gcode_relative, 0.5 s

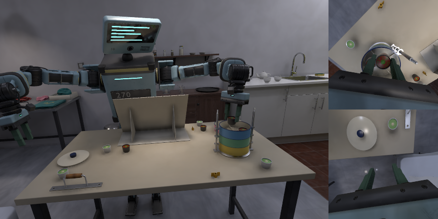R 561 -398 985, -2 14 -99, 99 14 0, 50. L 530 507 1006, 7 -11 -99, -80 -61 1, 39. Base. Camera 1258 163 1287, -96 5 -29, 6 100 -5

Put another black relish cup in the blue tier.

T2 G91 G1 X-0.5 Y-1.0 Z-47.0 A0.2 B-0.6 C0.0 S36.5
